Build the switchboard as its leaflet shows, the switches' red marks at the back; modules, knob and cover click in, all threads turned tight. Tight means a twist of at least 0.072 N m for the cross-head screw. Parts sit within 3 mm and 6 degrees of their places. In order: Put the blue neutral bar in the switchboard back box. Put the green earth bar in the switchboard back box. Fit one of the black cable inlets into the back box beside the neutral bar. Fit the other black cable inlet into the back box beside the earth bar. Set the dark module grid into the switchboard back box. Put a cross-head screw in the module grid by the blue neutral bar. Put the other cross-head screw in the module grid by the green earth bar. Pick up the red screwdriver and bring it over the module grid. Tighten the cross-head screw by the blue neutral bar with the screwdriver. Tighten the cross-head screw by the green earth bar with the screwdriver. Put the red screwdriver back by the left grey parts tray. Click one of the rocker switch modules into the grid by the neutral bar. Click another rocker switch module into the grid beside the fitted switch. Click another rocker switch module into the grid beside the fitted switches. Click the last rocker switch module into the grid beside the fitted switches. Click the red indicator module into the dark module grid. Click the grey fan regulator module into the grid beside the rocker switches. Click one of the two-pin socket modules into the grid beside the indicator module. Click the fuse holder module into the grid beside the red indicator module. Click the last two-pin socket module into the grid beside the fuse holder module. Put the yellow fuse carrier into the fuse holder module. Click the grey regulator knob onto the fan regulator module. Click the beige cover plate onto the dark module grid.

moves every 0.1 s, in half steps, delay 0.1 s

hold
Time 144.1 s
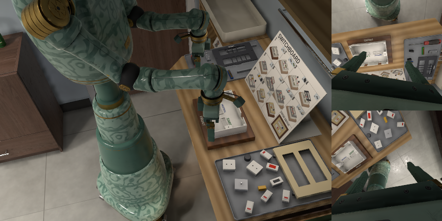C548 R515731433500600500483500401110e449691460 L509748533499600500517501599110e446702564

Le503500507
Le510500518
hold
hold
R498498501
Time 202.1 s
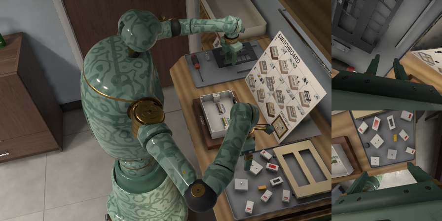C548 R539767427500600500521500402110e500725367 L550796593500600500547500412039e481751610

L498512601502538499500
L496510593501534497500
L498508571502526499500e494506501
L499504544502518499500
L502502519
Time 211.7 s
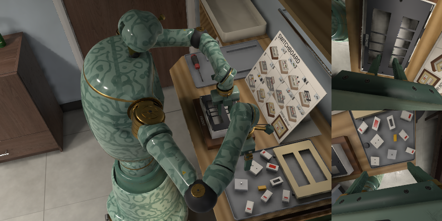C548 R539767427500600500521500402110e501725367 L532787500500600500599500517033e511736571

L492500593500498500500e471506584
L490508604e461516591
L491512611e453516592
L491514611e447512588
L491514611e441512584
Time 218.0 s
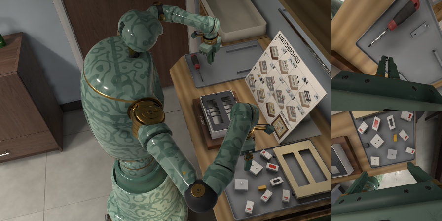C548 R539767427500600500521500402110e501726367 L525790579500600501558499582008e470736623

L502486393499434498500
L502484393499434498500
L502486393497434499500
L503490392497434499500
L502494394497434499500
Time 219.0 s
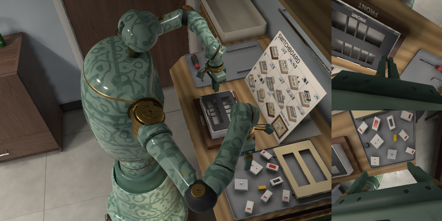C548 R539767427500600500521500402110e501725367 L526788531500600501458500591008e500729598

L499502498
hold
hold
hold
L500498500500498500500
L501500502
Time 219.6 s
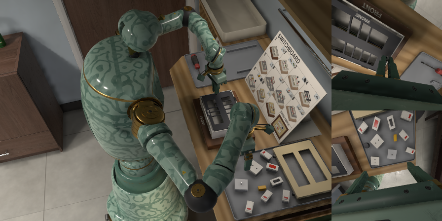C548 R539767427500600500521500402110e501725367 L526788530500600500457500590008e500729598

L502504504499500503500
L502508506
L502508504
L500508500
L499508498
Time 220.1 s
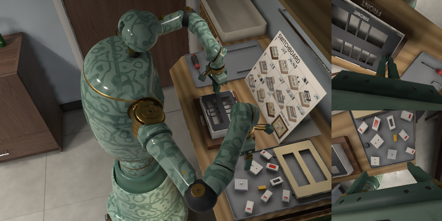C548 R539767427500600500521500402110e501725367 L527790531499600500457500590008e500731598

L500506500
L498506501
L498506501
L498508501
L500508500
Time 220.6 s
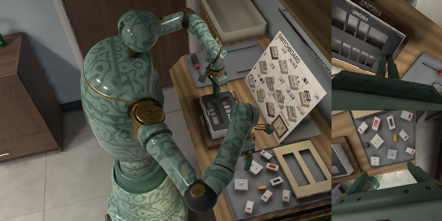C548 R539767427500600500521500402110e501725367 L527792530499600499457500590008e500732598

L500506500
L498506501
hold
hold
L500502500500510500500
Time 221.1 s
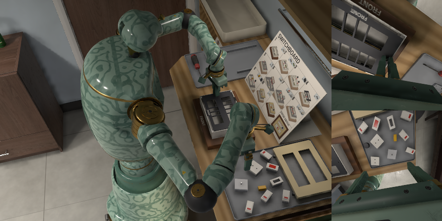C548 R539767427500600500521500402110e501725367 L527793530499600500457500590008e500733598

L500502500500548500500
L500500500500586500500
L500500500500602500500
L500500500500606500500
L500502500500606500500
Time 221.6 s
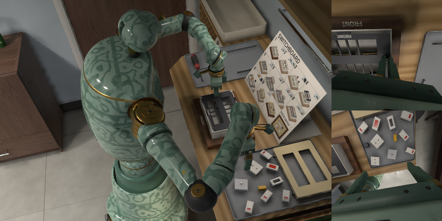C548 R539767427500600500521500402110e501726367 L527793531499600500527501596008e499737598

L500500500498606501500
L500500500498606501500
L500500500500606500500
L500500500500606500500
L500502500500604500500
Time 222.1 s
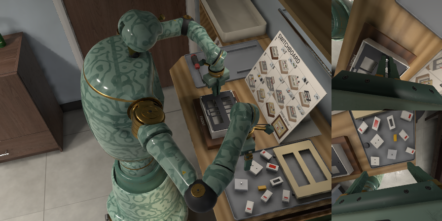C548 R539767427500600500521500402110e501725367 L527793531499600499595502531008e498742597

L500500500500606500500
L500500500500606500500
L500502500499606498500
L500502500499606498500
L499500498500606500500
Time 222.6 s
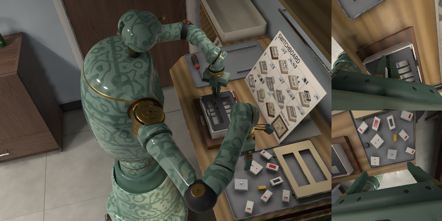C548 R539767427500600500521500402110e501725367 L527793531499600499578500438008e497748596

L499500498500604500500
L500500500498606501500
L500502500498606501500
L500502500500606500500
L498500501499604498500
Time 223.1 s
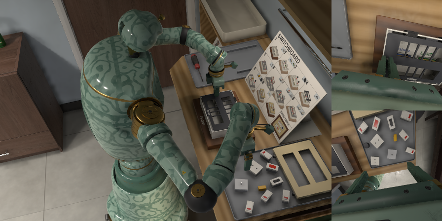C548 R539767427500600500521500402110e501725367 L527793531499600500492500400008e495754594

L497500499499604498500
L499500498500606500500
L499500498500606500500
L500502500498596501500
L500502500498558501500
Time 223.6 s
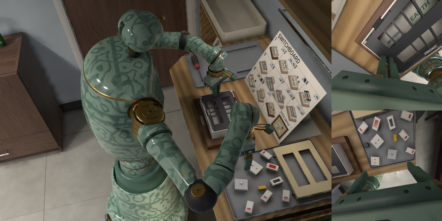C548 R539767427500600500521500402110e501725367 L527793531499600499414499448008e493760591

L500500500500520500500
hold
hold
L500500500500500500513e496510495
hold
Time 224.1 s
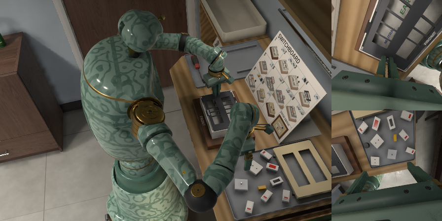C548 R539767427500600500521500402110e501725367 L527793531499600499410499456021e493761590

hold
L498500501
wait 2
L499498498
L499488498
L498478501e512472512
L498464510501496497500e515454524
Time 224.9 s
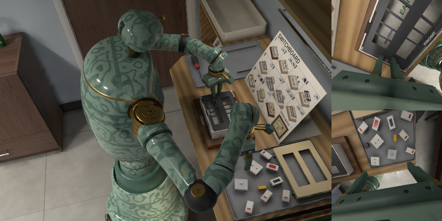C548 R539767427500600500521500402110e501725367 L527792530499600499410499456021e494759591

L498456520501492497500e510450528
L497466545500486500500
L495486570500478500500
L494504592500470500500
L494514603500466500500
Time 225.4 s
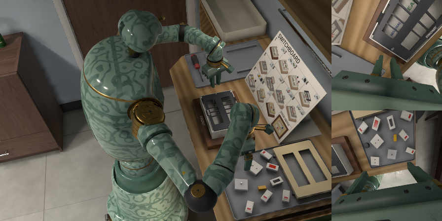C548 R539767427500600500521500402110e501726367 L526785542500600500417500445021e489751604

L494518607500466500500
L494518607500466500500e426508551
L495518609500466500500e428508544
L492518608500466500500e430502539
L492518608500464500500e434496535
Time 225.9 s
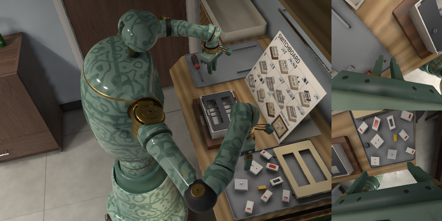C548 R539767427500600500521500402110e500726367 L525790571500600499438500421021e469752617

L494516607502464499500e440496528
L494516607502466499500e445492524
L494518607500466500500
L493518610500466500500
L494518607502466499500e465500511
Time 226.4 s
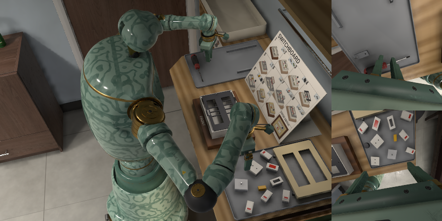C548 R539767427500600500521500402110e500725367 L524795600500600499467499406021e455750624

L493516601502466499500e475502507
L494514592500470500500
L495510570500478500500
L497506545502486499500
L498504520502492499500
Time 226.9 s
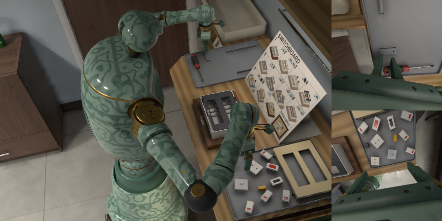C548 R539767427500600500521500402110e501726367 L522799623500600499492499400021e450750625

hold
hold
hold
L502510499
L502522499500502500500
